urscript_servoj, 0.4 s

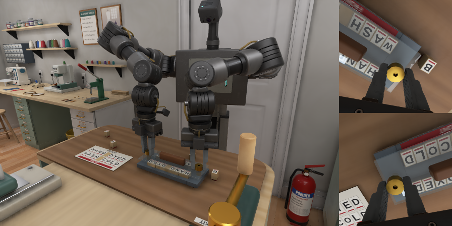R joints 115 18 -130 101 -55 18 -165, 537 -184 65, 0 0 -100, 42 91 0, 24. L joints 102 -6 -112 62 -75 21 163, 593 13 66, 0 0 -100, -8 100 0, 25. Torso joints 723. Base. Camera 1186 87 433, -92 -26 -30, -27 96 -2
servoj([2.0091, 0.3091, -2.2702, 1.7592, -0.9568, 0.3090, -2.8856]) # right
rq_move(199) # right
servoj([1.7782, -0.1057, -1.9597, 1.0857, -1.3021, 0.3691, 2.8525]) # left
rq_move(197) # left
set_torso([0.723])
set_base([0.000, 0.000, 0.0000])

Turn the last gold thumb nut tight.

servoj([2.0008, 0.3153, -2.2550, 1.7564, -0.9739, 0.3094, -2.7834]) # right
rq_move(219) # right
servoj([1.7861, -0.1023, -1.9748, 1.0996, -1.2812, 0.3802, 2.7574]) # left
rq_move(219) # left
set_base([0.000, 0.000, 0.0002])
